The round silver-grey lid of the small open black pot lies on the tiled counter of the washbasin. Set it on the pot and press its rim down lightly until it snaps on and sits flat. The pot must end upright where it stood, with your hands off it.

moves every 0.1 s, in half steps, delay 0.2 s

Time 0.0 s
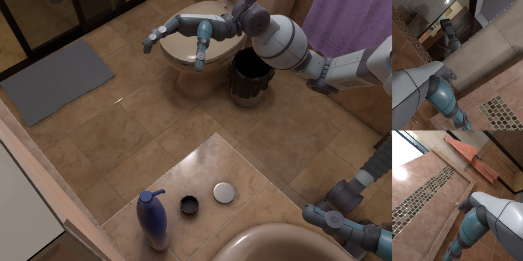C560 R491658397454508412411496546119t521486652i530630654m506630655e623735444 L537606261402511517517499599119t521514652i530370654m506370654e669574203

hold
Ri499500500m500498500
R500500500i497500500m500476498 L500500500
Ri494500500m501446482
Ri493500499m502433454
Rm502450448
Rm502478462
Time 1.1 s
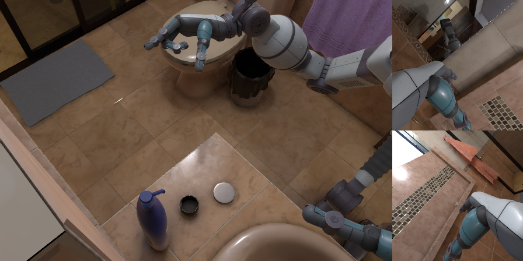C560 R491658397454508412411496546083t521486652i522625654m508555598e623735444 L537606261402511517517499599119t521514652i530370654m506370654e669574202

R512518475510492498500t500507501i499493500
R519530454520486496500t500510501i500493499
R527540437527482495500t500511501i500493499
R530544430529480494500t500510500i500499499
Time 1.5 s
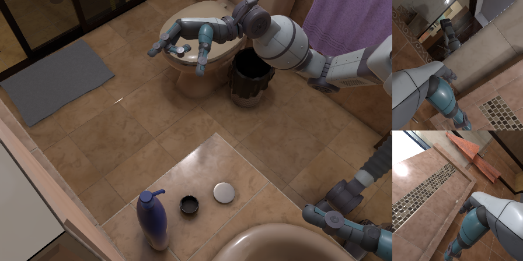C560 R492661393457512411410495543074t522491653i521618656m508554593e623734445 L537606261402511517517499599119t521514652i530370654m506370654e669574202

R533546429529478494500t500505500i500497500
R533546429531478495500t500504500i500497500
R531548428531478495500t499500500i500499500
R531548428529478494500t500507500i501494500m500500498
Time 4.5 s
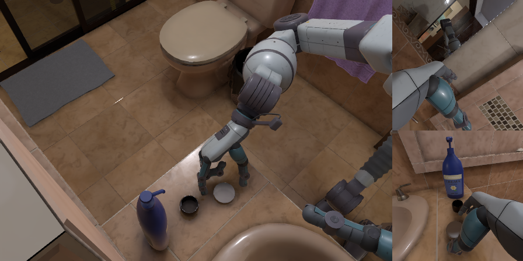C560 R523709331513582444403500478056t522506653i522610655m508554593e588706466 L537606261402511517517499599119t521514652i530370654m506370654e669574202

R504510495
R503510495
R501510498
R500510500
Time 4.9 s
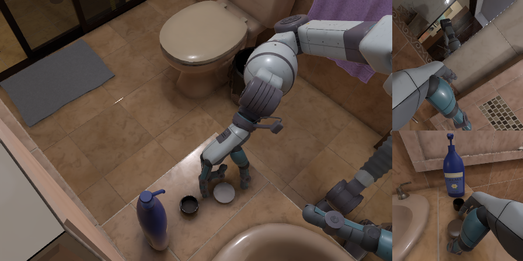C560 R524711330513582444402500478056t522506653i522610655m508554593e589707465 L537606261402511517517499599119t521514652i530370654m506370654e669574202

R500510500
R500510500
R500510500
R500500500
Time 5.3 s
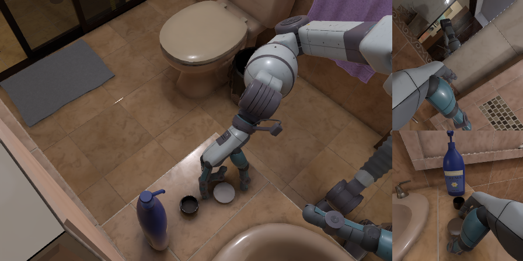C560 R524713330513582444402500478056t522505653i522610655m508554593e590708465 L537606261402511517517499599119t521514652i530370654m506370654e669574202

hold
Ri499500500
hold
hold
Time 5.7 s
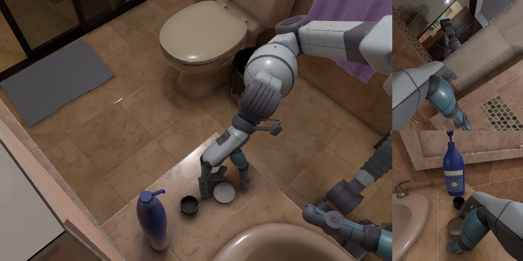C560 R523713330513582444402500478056t522505653i522610655m508554593e590708465 L537606261402511517517499599119t521514652i530370654m506370654e669574202

hold
Rt499502500i500498500
Rt499504500i500496500
hold
Rt500504500i500495500
Rt500504500i500495500
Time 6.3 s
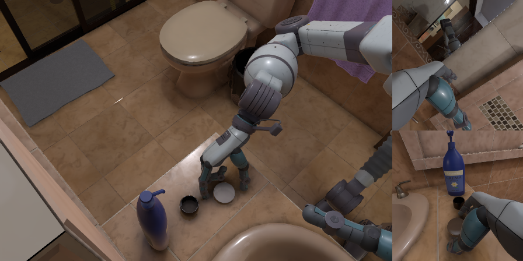C560 R524713330513582444402500478055t522506653i521609655m508554593e590708465 L537606261402511517517499599119t521514652i530370654m506370654e669574202

hold
Rt499504500i500495500
Rt499504500i500495500
Rt499504500i500495500
Rt500504500i500495500
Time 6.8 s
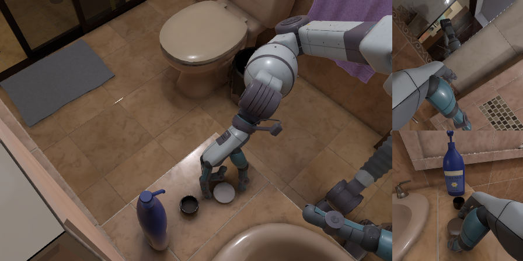C560 R524713330513582444402500478046t522511653i521602655m508554593e590708465 L537606261402511517517499599119t521514652i530370654m506370654e669574202

Rt500504500i500495500
Rt499504500i500495500
Rt499504500i500495500
Rt499504500i500495500
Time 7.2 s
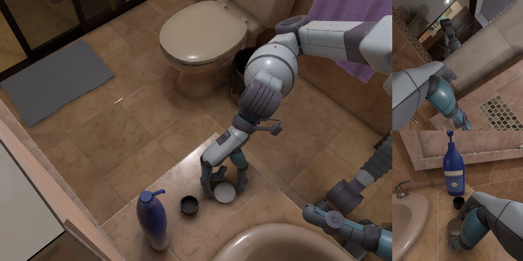C560 R523713330513582444402500478040t522515653i522597655m508554593e590708465 L537606261402511517517499599119t521514652i530370654m506370654e669574202

Rt499504500i500495500
Rt499505500i500498500
Rt499503499i500496499m500500499
Rt500507499i501493499m500500497
Rt500510499i501489498m500499496
Rm500500496
R500492500t500512499i501489499m500500496
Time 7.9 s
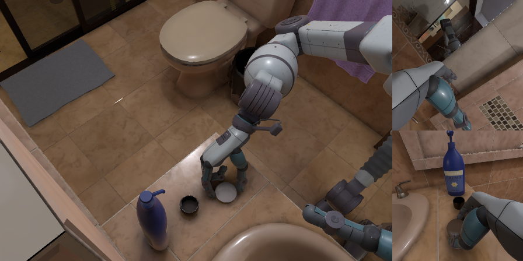C560 R524713330513582444402500478035t522518653i522592655m508554592e590708465 L537606261402511517517499599119t521514652i530370654m506370654e669574202

R497470501500502500500m500500496
R484454510500508500500m500500496
R459456527500518500500m500500496
R438464535501528498500
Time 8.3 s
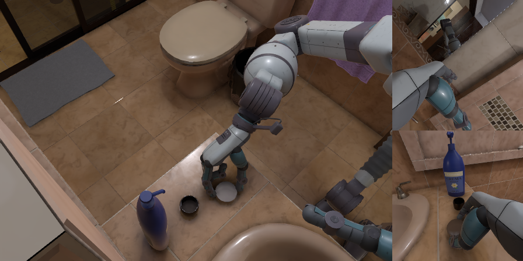C560 R523711330513581443402500478034t522519653i522591655m508554587e589708465 L537606261402511517517499599119t521514652i530370654m506370654e669574202

R423470524500536500500m500500496
R421476508502536501500
R431486497503530503500
R444496492503522503500m500501498
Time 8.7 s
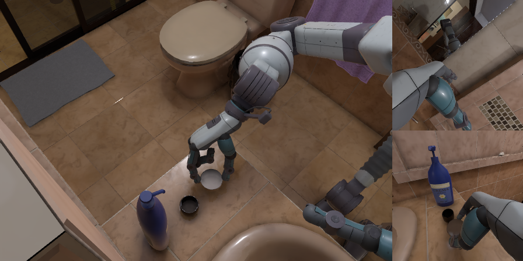C560 R511703335503581442400501496034t522519653i522591655m508554582e584707462 L537606261402511517517499599119t521514652i530370654m506370654e669574202

R460504486502512501500
R474506486e474492490
hold
hold
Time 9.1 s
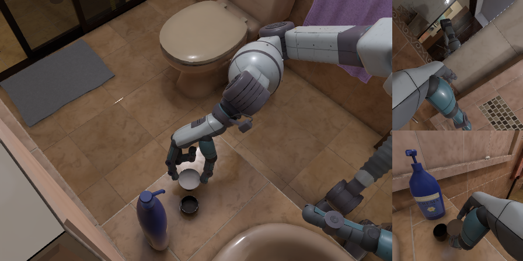C560 R499701334493582443401500512034t522519653i522591655m508555579e574707456 L537606261402511517517499599119t521514652i530370654m506370654e669574202

hold
R504502482
R506502463
R508500455
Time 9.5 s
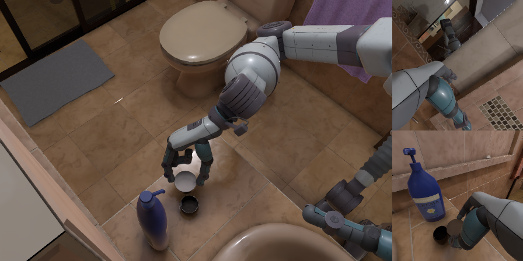C560 R498702333493582443401500513034t522519653i522591655m508555579e572706456 L537606261402511517517499599119t521514652i530370654m506370654e669574202

R509500458
R508502464
R506504472
R505508480
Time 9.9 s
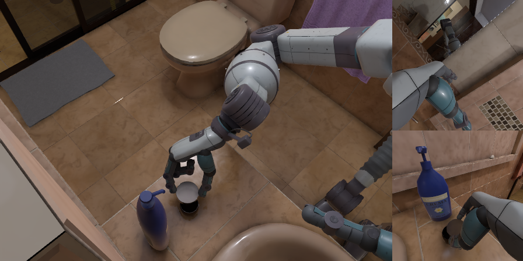C560 R499702324493582444401500513034t522519653i522591655m508555579e566706451 L537606261402511517517499599119t521514652i530370654m506370654e669574202

R501508487
R500510496
R501510498
R500510500
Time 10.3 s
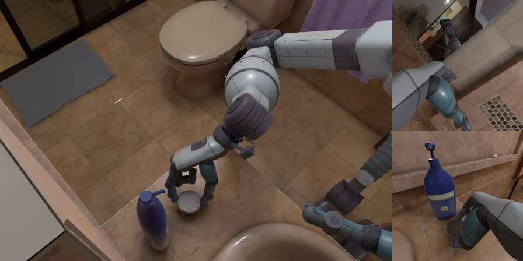C560 R500703320493582444401500513034t522519653i522591655m508555579e564708447 L537606261402511517517499599119t521514652i530370654m506370654e669574202

R500510500e505500504
R500510500e505500504
R500508500e505502503
Re504502502
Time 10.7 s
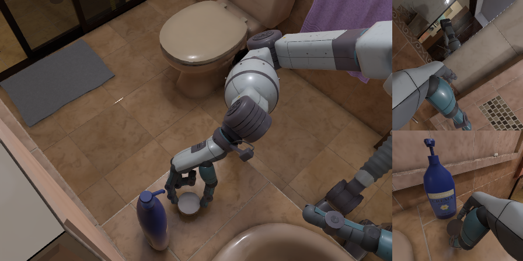C560 R500705320493582443401500513034t522519653i522591655m508555579e565708447 L537606261402511517517499599119t521514652i530370654m506370654e669574202

hold
hold
R500502500
R500506500t502512499i501489498m500501500
R500508500
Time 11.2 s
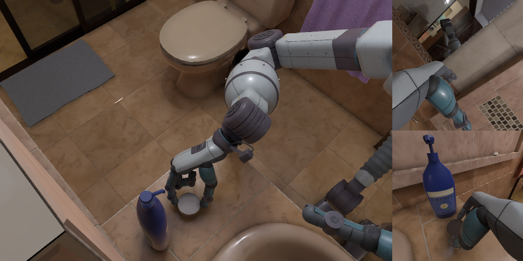C560 R500706320493582443401500513034t522519653i522591655m508555579e565708448 L537606261402511517517499599119t521514652i530370654m506370654e669574202

R501508498
R501510498
R501512498
R500512500
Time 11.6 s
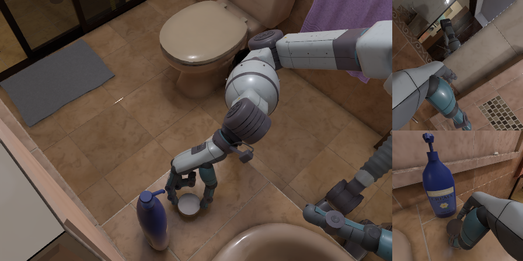C560 R500707320493582443401500513034t523519653i522591655m508556579e566709448 L537606261402511517517499599119t521514652i530370654m506370654e669574202

R501514498500500500500
Rt498511498
R501512498
R499506497
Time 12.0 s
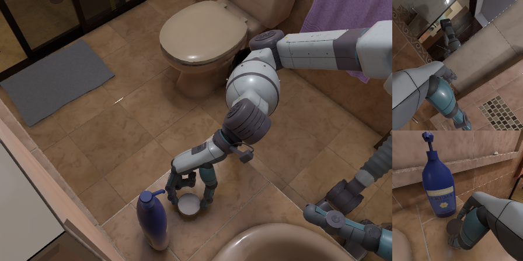C560 R500708320492582443401500513034t524519653i522591655m508556579e567709448 L537606261402511517517499599119t521514652i530370654m506370654e669574202

R499502497
R501502498
hold
hold
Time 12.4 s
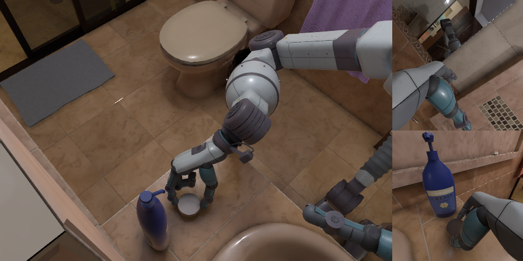C560 R500708320493582443401500513034t523519653i522591655m508556579e567709448 L537606261402511517517499599119t521514652i530370654m506370654e669574202

Rt500505500i501494499
Rt500499500i500499500
Ri500501500
Rt500499500
R500502500t500499500i500501500
Rt500499500i500501500
Rt500495500i500505500m500500501
Rt499492500i500511500m500499506
Rm500498509
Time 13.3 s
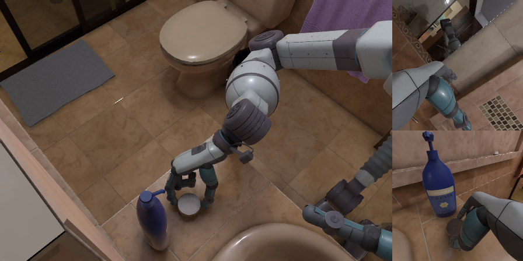C560 R500708320493582443401500513038t523516653i522594655m508556579e567709448 L537606261402511517517499599119t521514652i530370654m506370654e669574202

Rt499497500m500498509
Rt499501500m500500507
Rm500500505
R499498502
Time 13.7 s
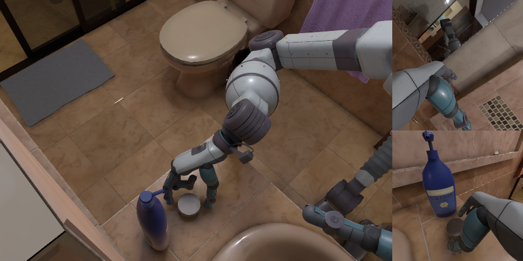C560 R500708320493582443401500513049t522509653i522604655m508554588e567709448 L537606261402511517517499599119t521514652i530370654m506370654e669574202

R500492504m500500502
R502484514
R504480529
R506474545
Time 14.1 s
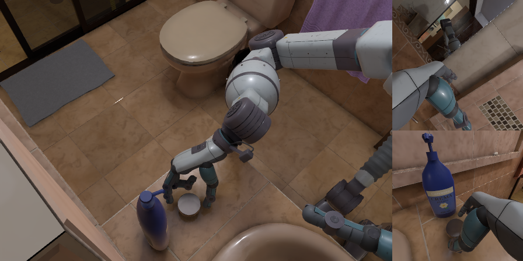C560 R500707320493582443401500513048t521511653i522604655m508554592e566709448 L537606261402511517517499599119t521514652i530370654m506370654e669574202

R508466554
R508458563
R508454572
R509450577
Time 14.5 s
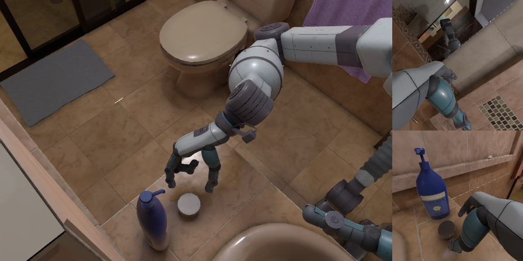C560 R502700330493582443401500513048t521511653i522604655m508554593e570706454 L537606261402511517517499599119t521514652i530370654m506370654e669574202

R510448579
R509454570
R507466552
R504480530
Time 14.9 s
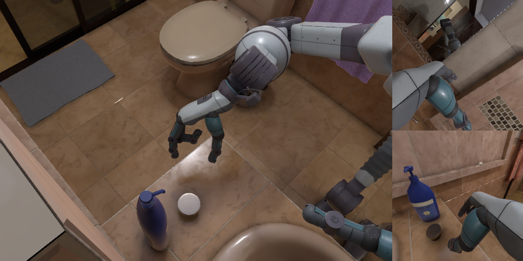C560 R503690346492582443401500513048t521511653i522604655m508554593e580705462 L537606261402511517517499599119t521514652i530370654m506370654e669574202

R500492513
hold
hold
R500500500
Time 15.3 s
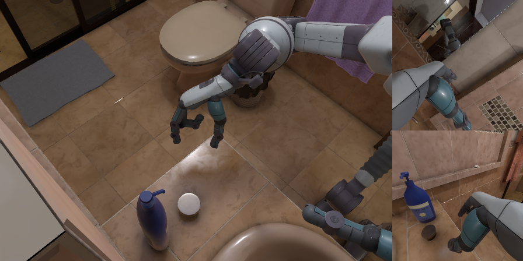C560 R504686352492582443401500513048t521511653i522604655m508554593e584705464 L537606261402511517517499599119t521514652i530370654m506370654e669574202

hold
hold
hold
hold
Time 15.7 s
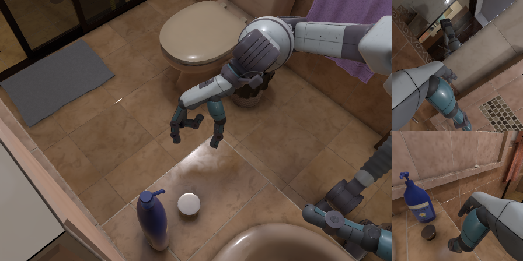C560 R504686352492582443401500513048t521511653i522604655m508554593e584705464 L537606261402511517517499599119t521514652i530370654m506370654e669574202

hold
hold
hold
hold
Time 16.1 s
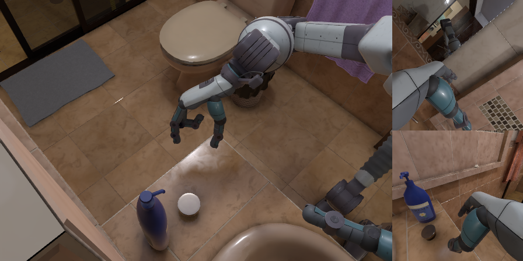C560 R504686352492582443401500513048t521511653i522604655m508554593e584705464 L537606261402511517517499599119t521514652i530370654m506370654e669574202

done
